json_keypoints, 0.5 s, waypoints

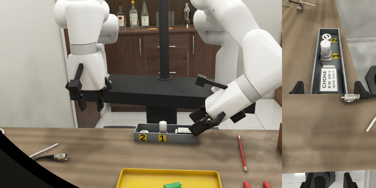R 692 -35 908, 0 0 -100, 14 -99 0, 44. L 652 269 855, 10 -78 -62, -99 -13 0, 72. Camera 1359 349 1203, -89 -30 -34, -30 95 -5
{"right": {"points": [691.7, -35.4, 1027.6, 687.7, -3.6, 907.6, 696.4, -67.2, 907.6]}, "left": {"points": [640.3, 362.5, 928.9, 606.7, 263.0, 854.7, 698.0, 274.6, 855.0]}}

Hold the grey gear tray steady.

{"right": {"points": [691.8, -35.3, 1027.4, 687.8, -3.5, 907.4, 696.4, -67.1, 907.4]}, "left": {"points": [641.1, 361.7, 912.2, 622.7, 264.2, 838.0, 683.9, 272.0, 838.2]}}
